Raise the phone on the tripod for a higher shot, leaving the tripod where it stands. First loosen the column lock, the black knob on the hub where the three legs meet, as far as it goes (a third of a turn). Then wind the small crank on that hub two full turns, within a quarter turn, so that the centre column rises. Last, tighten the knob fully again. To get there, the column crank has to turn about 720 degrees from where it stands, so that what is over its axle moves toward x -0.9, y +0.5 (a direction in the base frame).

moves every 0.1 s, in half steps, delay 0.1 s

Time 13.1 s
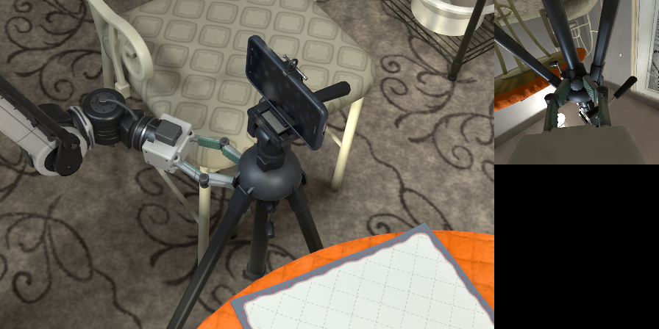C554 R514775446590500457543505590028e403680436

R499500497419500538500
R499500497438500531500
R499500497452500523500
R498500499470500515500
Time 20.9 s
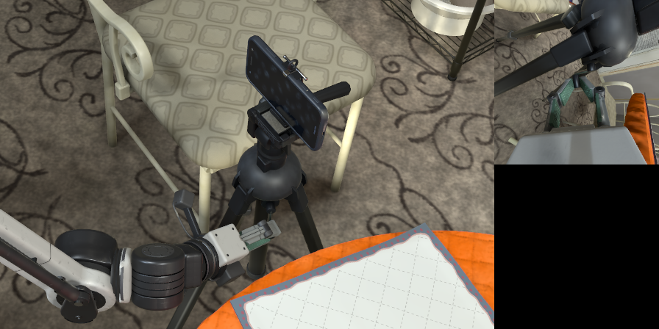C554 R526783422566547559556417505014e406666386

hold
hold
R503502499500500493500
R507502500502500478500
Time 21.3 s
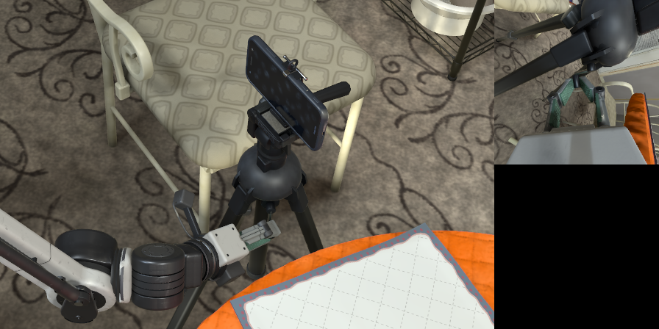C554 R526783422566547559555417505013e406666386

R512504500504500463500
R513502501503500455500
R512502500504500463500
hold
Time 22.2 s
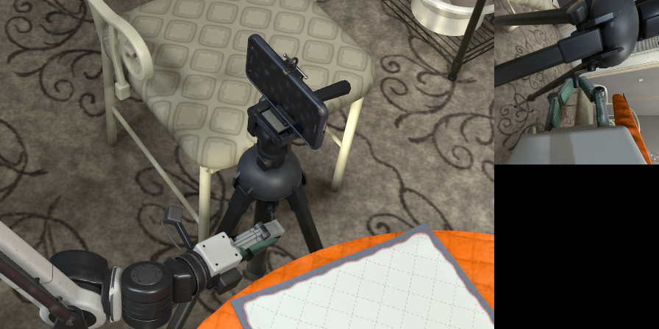C554 R528783422576525560530405502013e413674385

R512500503504500458500
R513498501502500457500
R513498501502500457500
R512496503502500457500
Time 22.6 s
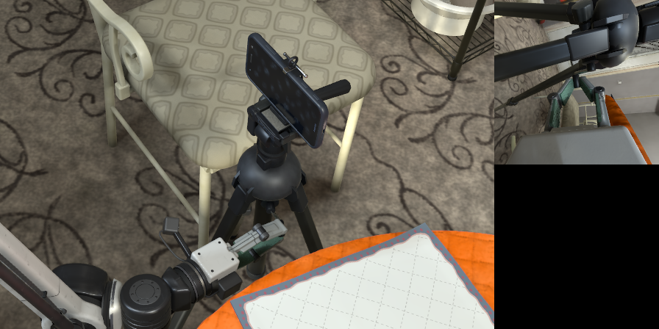C554 R530782422580504560505400500013e421684385

R512496503502500457500
R512494503502500457500
R512494503502500457500
R511494502504500458500
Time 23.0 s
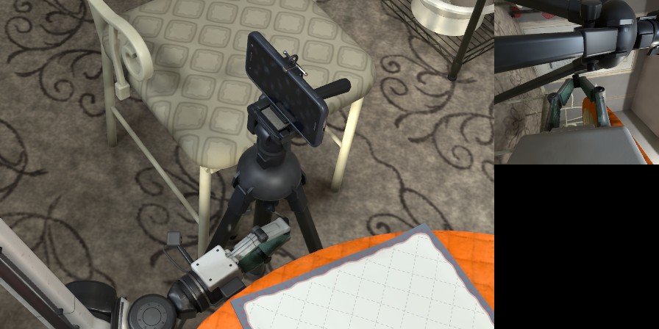C554 R532781422578481560478402498013e428696385

R508496502503500467500
R506496501501500479510
R503498502499500490508
R502500501
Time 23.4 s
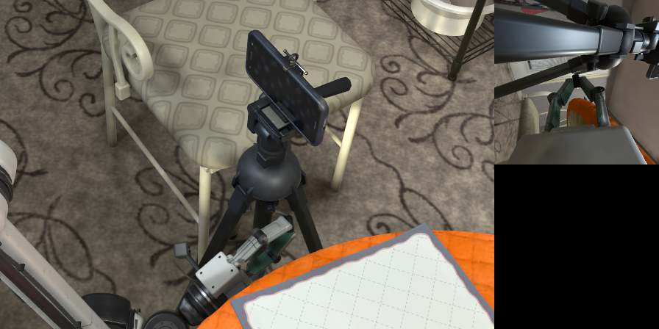C554 R534780422573466559461408497017e431703386

hold
R500500500501500503500
R500502500500500516500
R498502499499502530500
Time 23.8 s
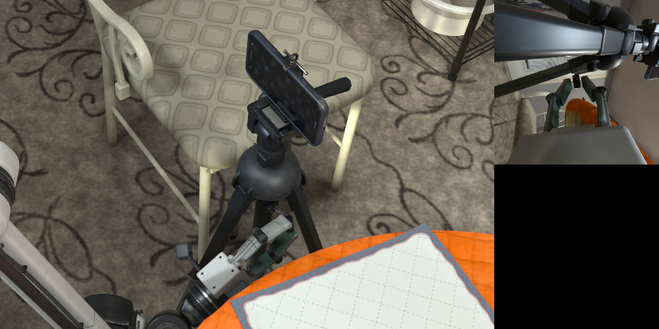C554 R534780422573467559461408497022e430702386

R498500499497502540500
R498498499497502545500
R500496500496502546500
R498496499497502545500
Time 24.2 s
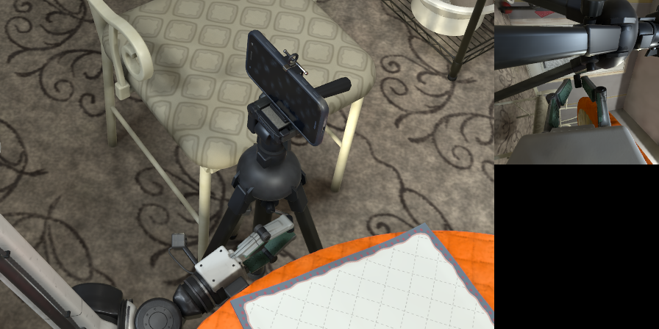C554 R534780422580487559485401498022e424689386

R497498501495504544500
R500498500494504545500
R500498500496502546500
R503496499496502546500
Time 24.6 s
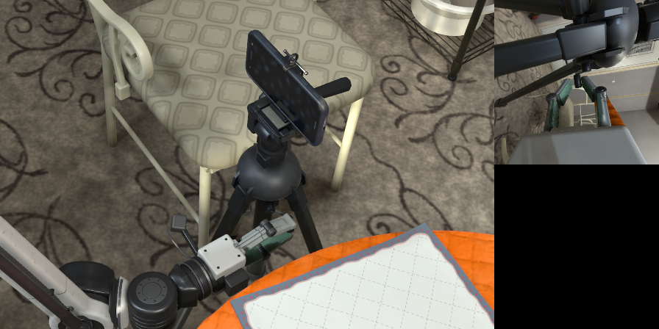C554 R533780422581511558513401501022e415677386

R507488500496504542500
R512478503495504539500
R516468500497504533500
R518460501497502528500
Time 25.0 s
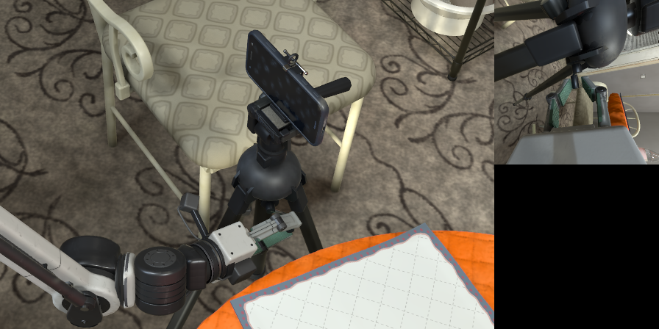C554 R535777422576534556538408503022e408668387

R510454499498498522500
R503458499500496523500
R497472498502496529500
R490488497502496536500
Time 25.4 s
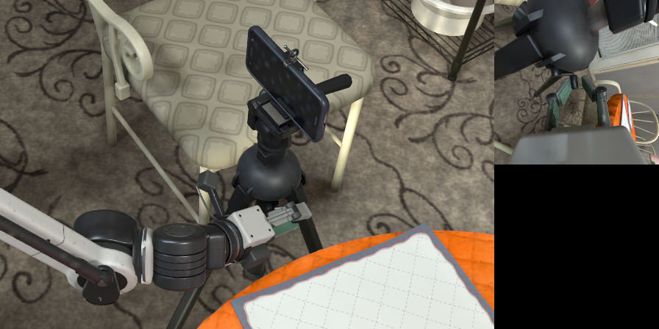C554 R537770423569546556553415505022e402662387

R488496497502496540500
R488496497500496539500
R491496499500498528500
hold
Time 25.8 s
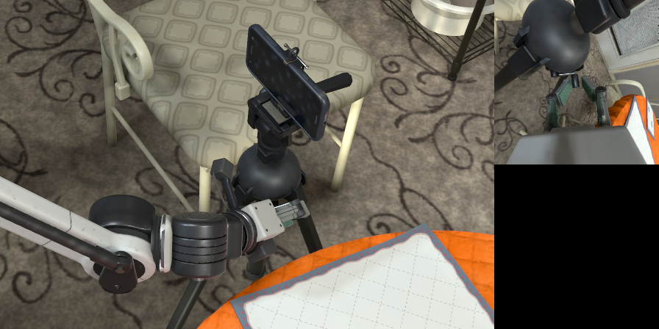C554 R535769422554561558572431506022e400661386

hold
hold
R502502501499500506500
R501502503498500511478
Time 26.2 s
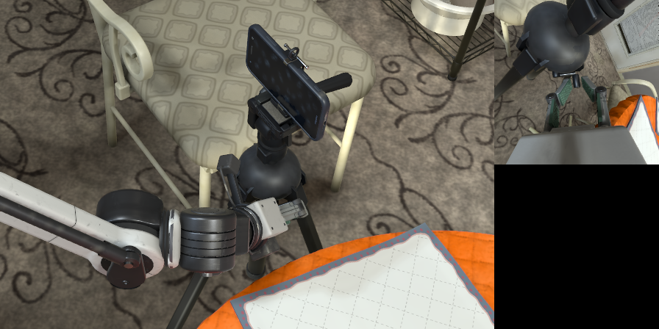C554 R535769422552563558575434506022e400661386

R501502503
R502500501500500504500
hold
R500500500
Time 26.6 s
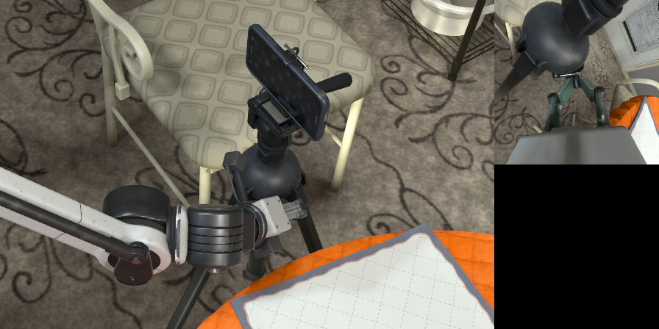C554 R535769422549566557577437506014e401661386

hold
R500500500499500497500
R497496501502500485500
R494492499503500472500
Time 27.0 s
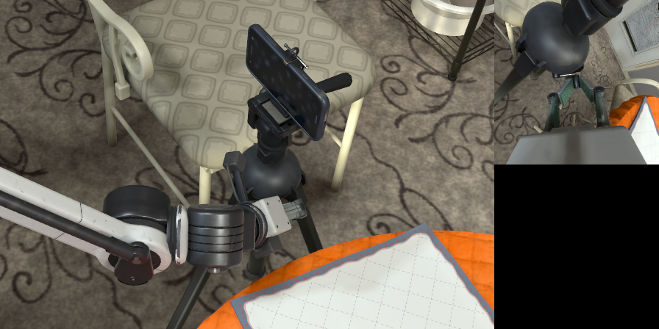C554 R535769422550565557576435506013e400661386

R491490499503500460500
R489490498504500458500
R489490498504500458500
R489492498503500460500
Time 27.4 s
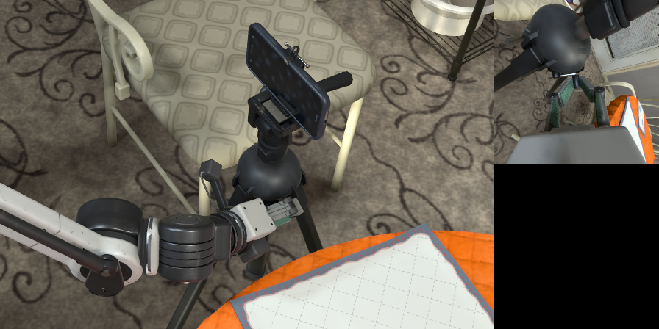C554 R533767422565548559557418505013e399660386

R488492500504500458500
R487492499504500458500
R487494499504500458500
R487494499503500460500
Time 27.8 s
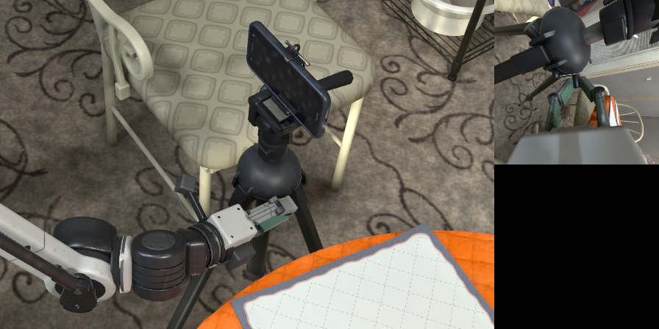C554 R531766422576527560532405502013e402663386

R487496499503500460500
R487496499503500460500
R485498498503500460500
R485500498501500459500
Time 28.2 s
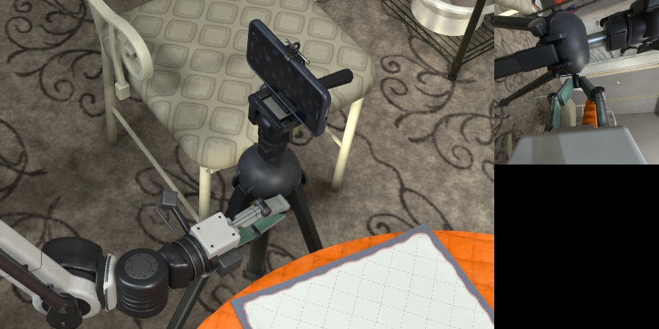C554 R529765422580506560507400500013e409669385

R485500498501500459500
R487502499501500459500
R487504499503500460500
R487504499503500460500
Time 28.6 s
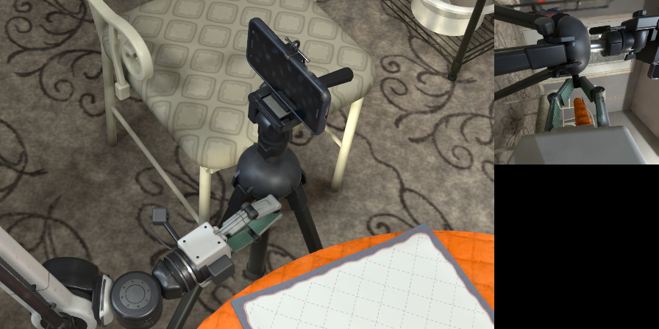C554 R526765422578483560480402498013e417679385

R489504498501500470500
R494504499500500481510
R497502498500500493508
R498502499499500497500
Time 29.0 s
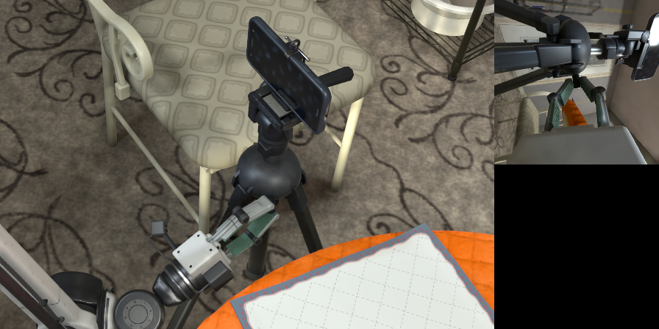C554 R525766421575471559466406497022e422686385

hold
hold
hold
R519500504498500515500
R534500506499500530500
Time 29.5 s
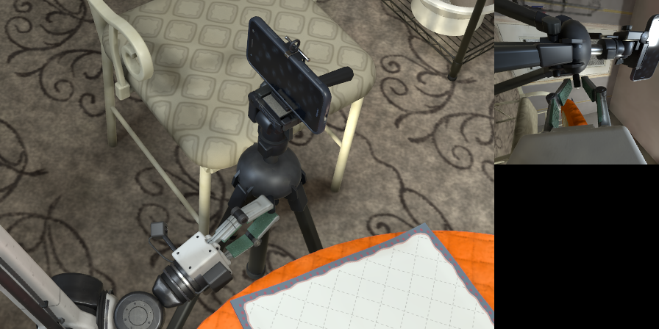C554 R526766422576473559468405498022e421685385

R529502506498500531500
R511510502498500522500
R491512499498500515500
R476514497497500512500
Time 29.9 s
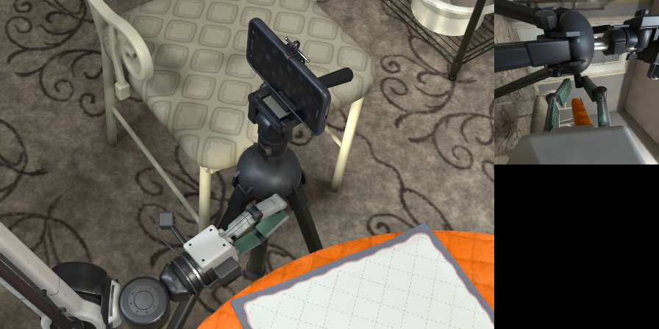C554 R529766422579485559483401498024e417679386

R460522497497500512500
R454532496496500514500
R460542497496500514507
R470550499495500516500
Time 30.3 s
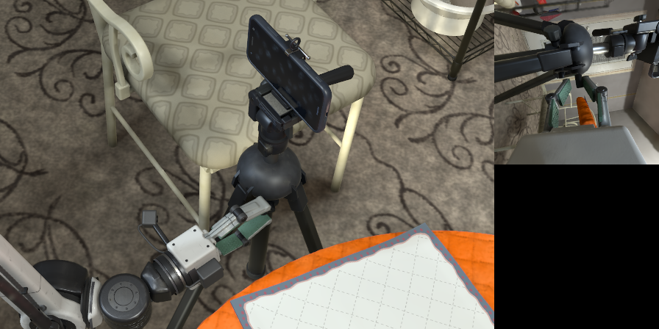C554 R520769421580490560490401498025e415677385

R484554500495500516500
R492550498496500514500
R498546499497500512500
R507544500499500513510
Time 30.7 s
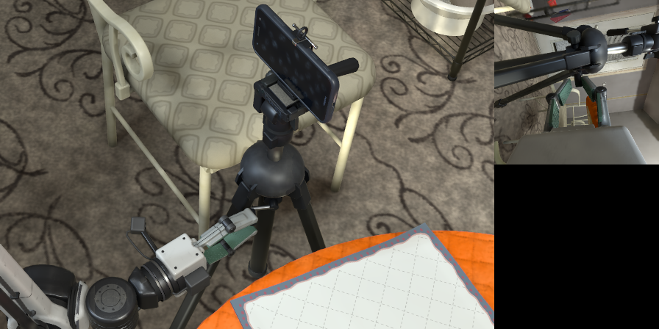C554 R518778422580498560498400500022e417679385

R514536499499500513500
R519530500499500513492
R521522501497500512500
R521516501496500514500
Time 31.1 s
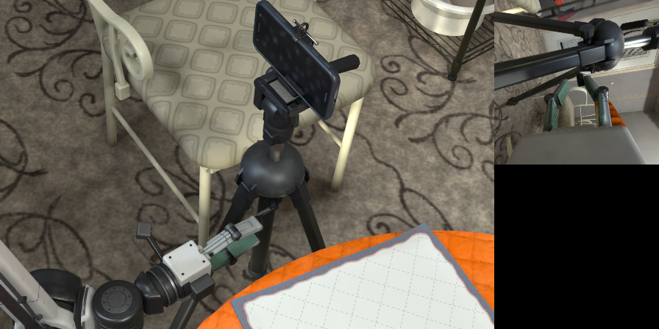C554 R521783422580505560506400500026e419681385

R513514501498500515500
R512512500500500516500
R509506501498500527500
R504500500496500537500
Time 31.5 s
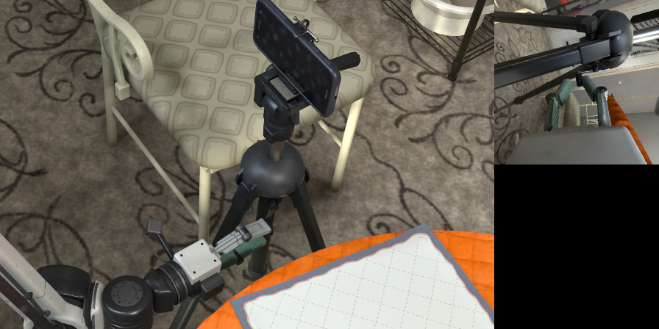C554 R524784422579513560515401501024e416678385

R504496500494500545500
R507494500495500548500
R509494501495502548500
R506496501495502548500
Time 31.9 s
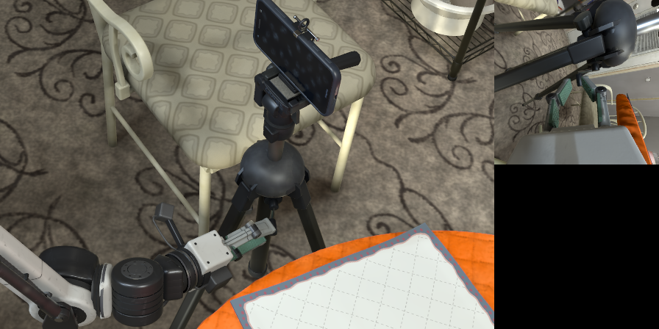C554 R524782422572536559543410504022e408668385

R503498502496500546500
R502500501497500545500
R502502501498500531500
hold
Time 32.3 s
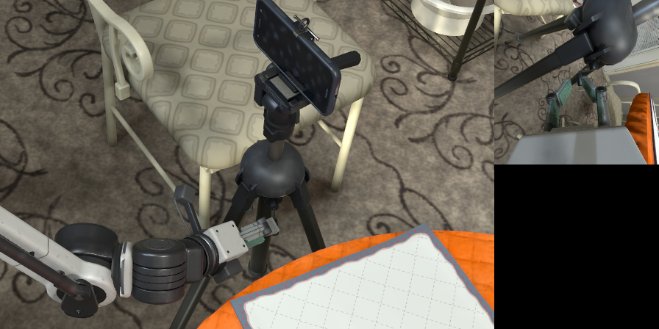C554 R525782422560555558565424505023e403663386

hold
hold
R502498501
R503494499499500497500
R505494499501500487500
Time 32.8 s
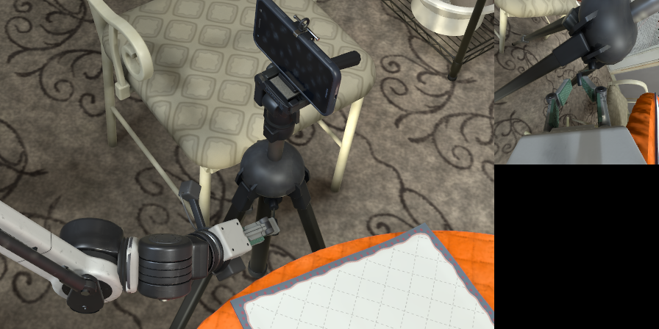C554 R525781422559556558566425505022e402663386

R509498501504500474500
R509502501502500478500
hold
R500500500500500496500
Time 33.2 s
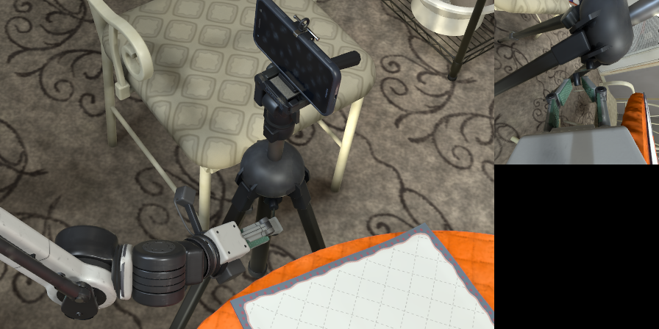C554 R526781422565548558556417505022e404665386

hold
hold
R504504505499500497500
R509506508500500493500
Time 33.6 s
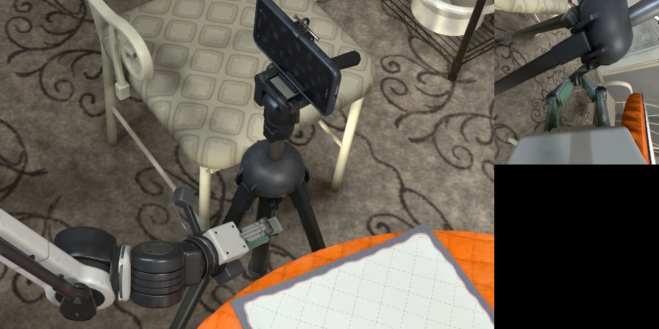C554 R526781422566547559555417505022e405665386

R509506508
R504504505
hold
hold
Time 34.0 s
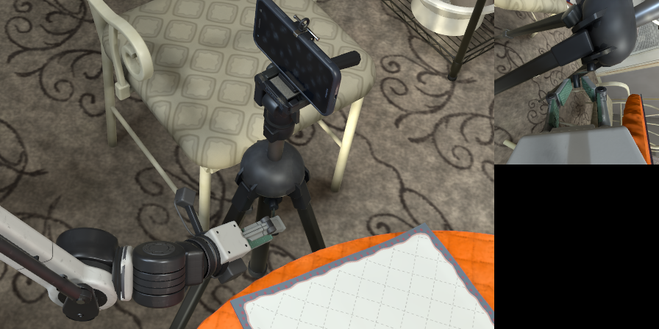C554 R528782423567545559553415505022e406666386

R500500500500500500478
hold
hold
hold
hold
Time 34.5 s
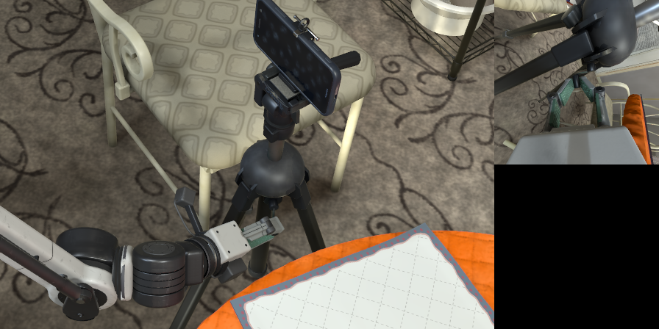C554 R528782423567545559553415505014e406666386

hold
R503502499501500491500
R507502500502498478500
R511502502503498464500
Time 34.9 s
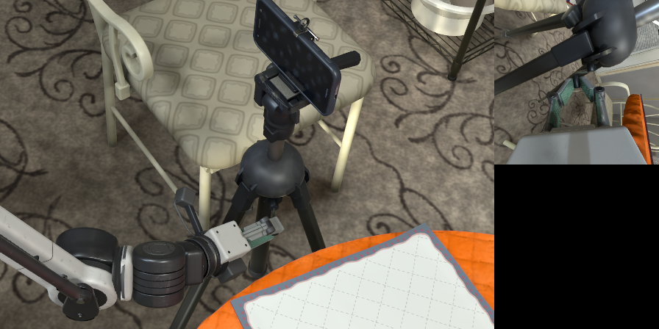C554 R528782423569543559550414504013e407667386

R513502501503500460500
R513500501504500458500
R513500501504500458500
R513498501504500458500
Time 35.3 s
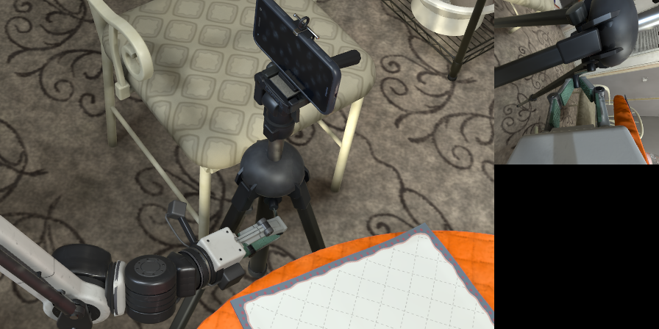C554 R530782423577523560527404503013e414675386

R513498501503500460500
R513496501503500460500
R513496501502500457500
R513494501502500457500
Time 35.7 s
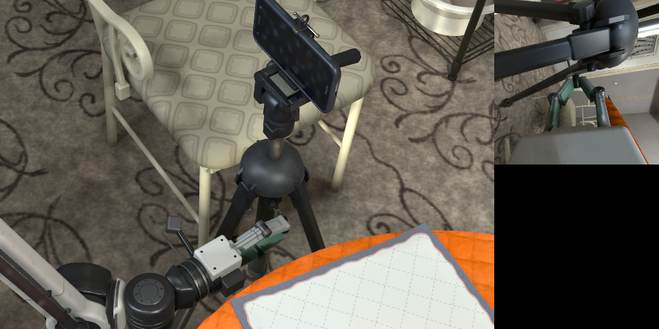C554 R532781423580501560501400500013e422686386

R512494500502500457500
R511494502502500457500
R511492502502500457500
R509494501503500464500
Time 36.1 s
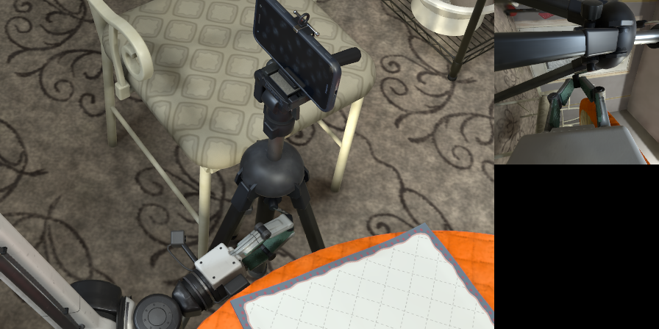C554 R534780423577478560474403498013e428698386

R507494500501500475500
R504496500499500486510
R503498499500500493508
hold
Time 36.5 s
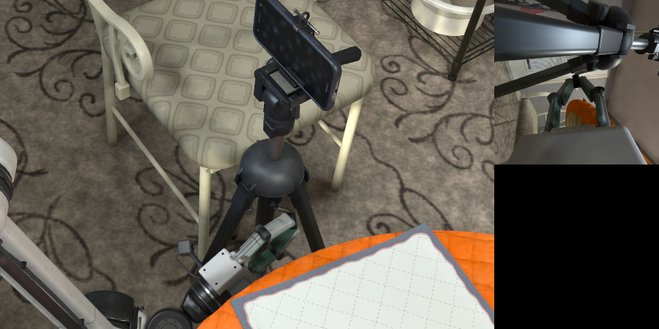C554 R535779423573466560460408497018e430703386

hold
hold
hold
R499500502500502516500
R499500502498502531500
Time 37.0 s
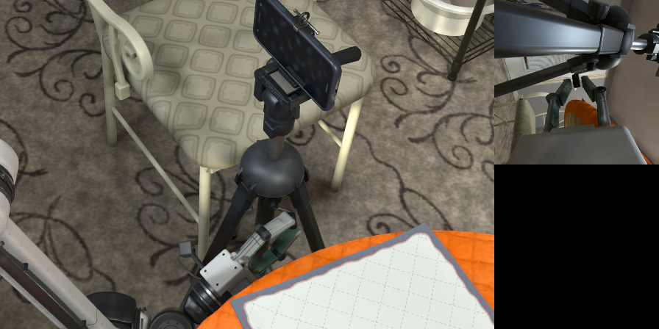C554 R535779423573466560460408497022e430702386

R498496503496502542500
R499498502497502545500
R498496499496504546500
R498498499496504546500
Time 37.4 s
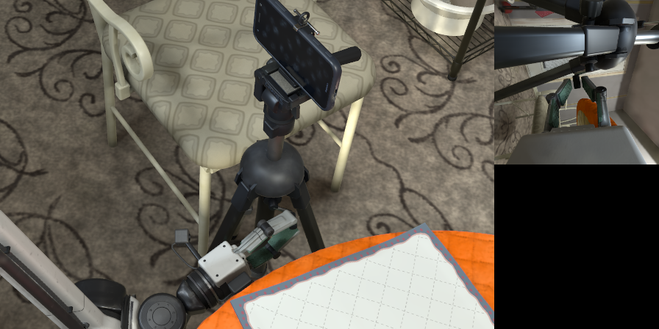C554 R535779424580487559484401499022e423689387

R500496500495504544500
R500498500497502545500
R501496498497502545500
R501496498496504546500
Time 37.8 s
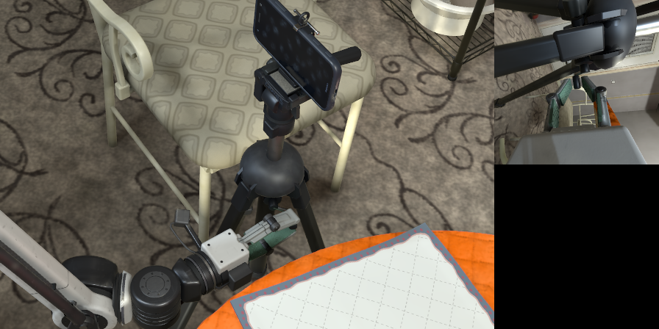C554 R535778424581511558513401502022e415676387

R506488501495504544500
R511478502495504539500
R516468500495504532500
R517460499496502526500
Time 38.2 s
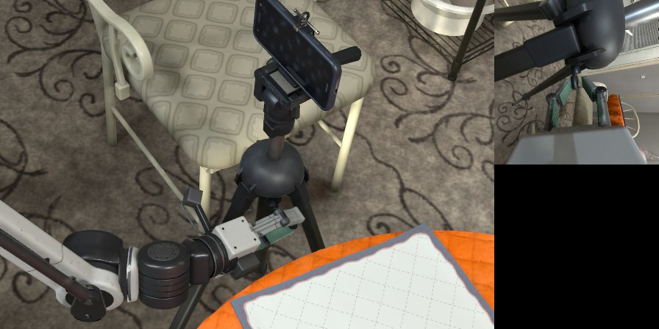C554 R536776424576534555538408504022e407667388

R508458498500498523500
R502462497502496524500
R495474497502496529500
R492488498500496535500
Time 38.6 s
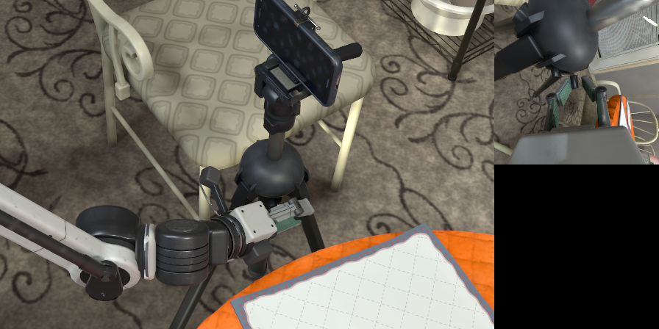C554 R538769424569546556553415505022e402662387

R489496498499496541500
R487494499499498541500
R490496501500498528500
R495498501
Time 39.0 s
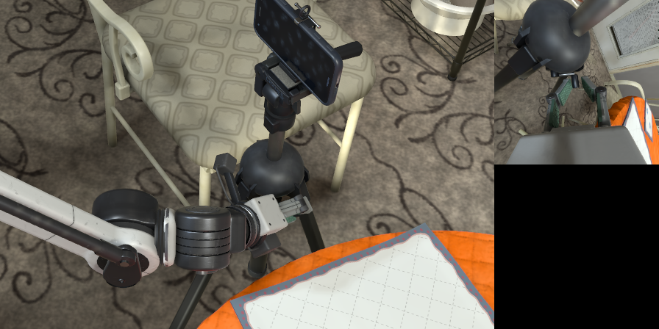C554 R536768423554562557572431507022e400661387

R500500500501500503500
hold
R500500500
hold
R502502501500500507500
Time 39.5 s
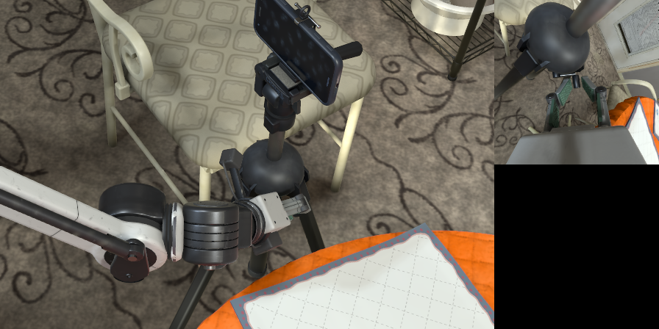C554 R535768424552563557574433507022e400661387

R503502499500500512478
R503502499
hold
hold
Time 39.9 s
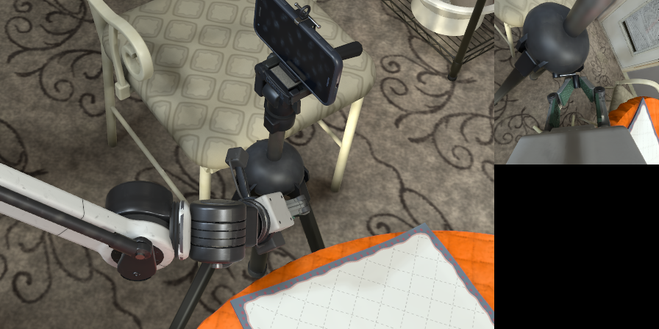C554 R536768424549566557577437507014e401661387

hold
hold
R500500500499500497500
R497496501501500487500
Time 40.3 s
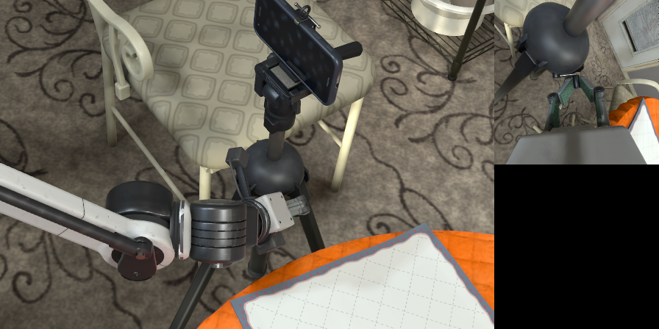C554 R536768424549566557577437507013e401661387

R494492499501500470500
R491490499503500460500
R489490498504500458500
R489490498503500460500
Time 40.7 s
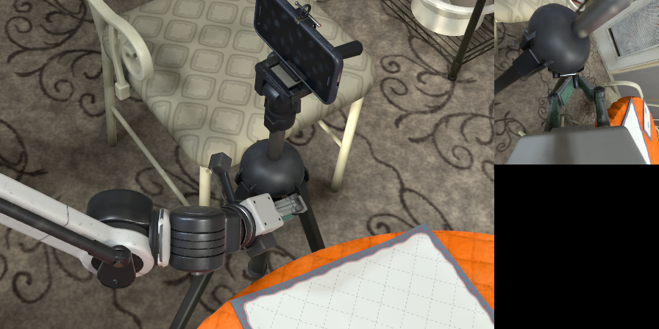C554 R535767424562553558562422505013e399660387

R488490497503500460500
R487492499503500460500
R487492499504500458500
R487492499503500460500
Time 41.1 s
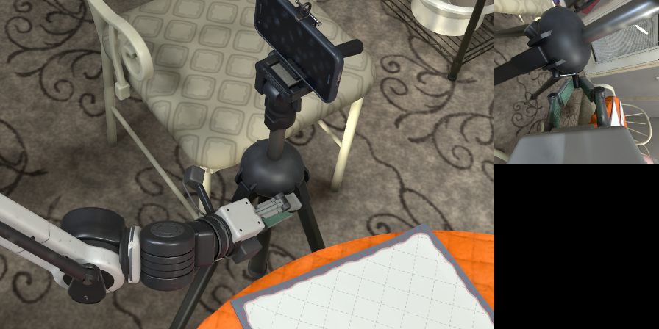C554 R532765423574533559539408504013e401661386

R485494498503500460500
R485494498503500460500
R485496498504500458500
R485498498503500460500
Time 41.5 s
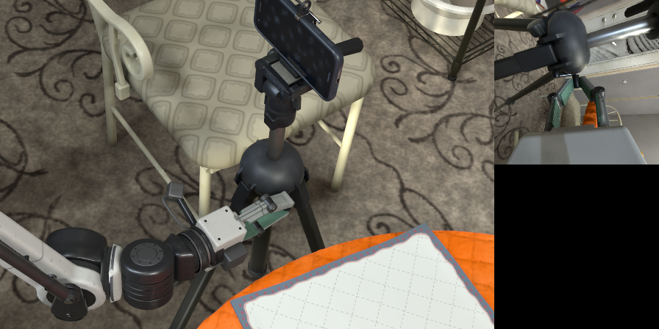C554 R530765423580511560513401501013e407667386

R485498498501500459500
R485500498501500459500
R487502499501500459500
R487502499501500459500
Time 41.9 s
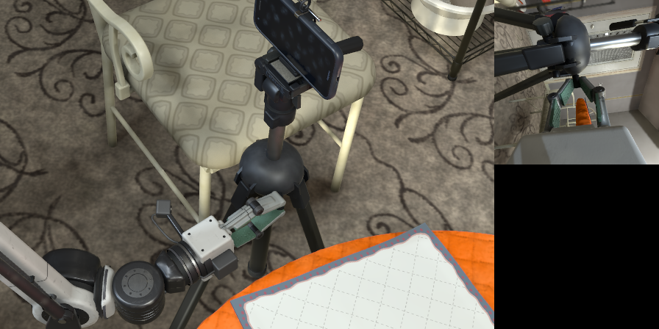C554 R528764423580489559486401499013e415676386

R488504497502500462500
R489504498501500470500
R494502499500500481510
R496502500499500490508
